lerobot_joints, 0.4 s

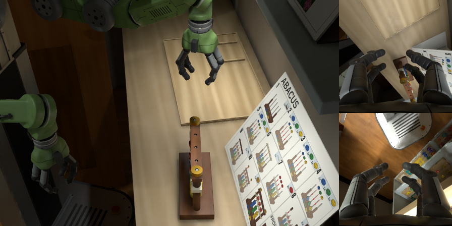R joints -8 -67 33 129 141 116 86, 168 -185 42, 0 0 -100, 46 89 0, 30, tips 18 -23 146, 18 23 147, -18 23 147, -18 -23 147. L joints -8 -19 96 41 70 -160 -109, 482 141 221, 0 0 -100, 99 -12 0, 45, tips 19 30 147, 18 -31 146, -18 -30 147, -18 30 147. Torso joints 703. Base. Camera 721 -854 982, -24 71 -66, 96 29 -4
{"right_j1.pos": -8.1, "right_j2.pos": -67.0, "right_j3.pos": 32.8, "right_j4.pos": 129.1, "right_j5.pos": 141.1, "right_j6.pos": 116.5, "right_j7.pos": 86.3, "right_grip.pos": 23, "right_thumb_x.pos": 18.4, "right_thumb_y.pos": -22.9, "right_thumb_z.pos": 146.4, "right_index_x.pos": 18.4, "right_index_y.pos": 22.7, "right_index_z.pos": 146.7, "right_middle_x.pos": -18.4, "right_middle_y.pos": 22.7, "right_middle_z.pos": 146.7, "right_ring_x.pos": -18.4, "right_ring_y.pos": -22.8, "right_ring_z.pos": 146.7, "left_j1.pos": -8.0, "left_j2.pos": -19.1, "left_j3.pos": 95.7, "left_j4.pos": 40.6, "left_j5.pos": 70.4, "left_j6.pos": -159.7, "left_j7.pos": -108.6, "left_grip.pos": 36, "left_thumb_x.pos": 18.5, "left_thumb_y.pos": 30.4, "left_thumb_z.pos": 146.6, "left_index_x.pos": 18.4, "left_index_y.pos": -30.7, "left_index_z.pos": 146.4, "left_middle_x.pos": -18.4, "left_middle_y.pos": -30.4, "left_middle_z.pos": 146.5, "left_ring_x.pos": -18.4, "left_ring_y.pos": 30.5, "left_ring_z.pos": 146.8, "t1.pos": 702.8, "forward.pos": 0.0, "left.pos": 0.0, "turn_left.pos": 0.0}

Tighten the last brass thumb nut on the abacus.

{"right_j1.pos": -8.1, "right_j2.pos": -66.9, "right_j3.pos": 32.8, "right_j4.pos": 129.0, "right_j5.pos": 141.1, "right_j6.pos": 116.4, "right_j7.pos": 86.3, "right_grip.pos": 24, "right_thumb_x.pos": 18.4, "right_thumb_y.pos": -23.4, "right_thumb_z.pos": 146.7, "right_index_x.pos": 18.4, "right_index_y.pos": 23.4, "right_index_z.pos": 146.9, "right_middle_x.pos": -18.4, "right_middle_y.pos": 23.4, "right_middle_z.pos": 146.9, "right_ring_x.pos": -18.4, "right_ring_y.pos": -23.4, "right_ring_z.pos": 146.9, "left_j1.pos": -3.4, "left_j2.pos": -20.6, "left_j3.pos": 96.2, "left_j4.pos": 41.7, "left_j5.pos": 71.5, "left_j6.pos": -160.9, "left_j7.pos": -104.5, "left_grip.pos": 36, "left_thumb_x.pos": 18.5, "left_thumb_y.pos": 30.4, "left_thumb_z.pos": 146.7, "left_index_x.pos": 18.4, "left_index_y.pos": -31.0, "left_index_z.pos": 146.7, "left_middle_x.pos": -18.4, "left_middle_y.pos": -29.9, "left_middle_z.pos": 146.4, "left_ring_x.pos": -18.4, "left_ring_y.pos": 30.6, "left_ring_z.pos": 146.9, "t1.pos": 703.0, "forward.pos": -0.1, "left.pos": 0.0, "turn_left.pos": 0.0}
